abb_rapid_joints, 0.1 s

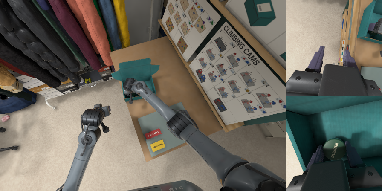R joints 35 -8 -36 47 -24 -70 55, 568 26 33, 19 1 -98, 6 -100 0, 56. L joints -8 18 -21 126 11 -92 23, 418 198 179, 41 5 -91, 12 -99 0, 50. Torso joints 768. Base. Head -9 69. Camera 215 -8 855, 36 -5 -93, -15 -99 0
T_ROB_R: MoveAbsJ [34.8,-8.4,-36.0,47.3,-23.9,-69.7,55.4], vmax, fine, tool0;
T_ROB_R: g_MoveTo 56.2;
T_ROB_L: MoveAbsJ [-8.1,17.9,-21.3,126.3,10.6,-91.5,23.2], vmax, fine, tool0;
T_ROB_L: g_MoveTo 49.6;
Set_torso [768.1];
Set_base [0.0,0.0,0.0];
Set_head [-8.6,68.8];

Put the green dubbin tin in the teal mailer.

T_ROB_R: MoveAbsJ [35.0,-8.4,-37.4,45.3,-22.3,-67.5,55.4], vmax, fine, tool0;
T_ROB_R: g_MoveTo 71.2;
T_ROB_L: MoveAbsJ [-8.1,17.8,-21.2,126.3,10.5,-91.5,23.0], vmax, fine, tool0;
Set_base [0.1,0.0,0.0];
Set_head [-8.6,68.7];
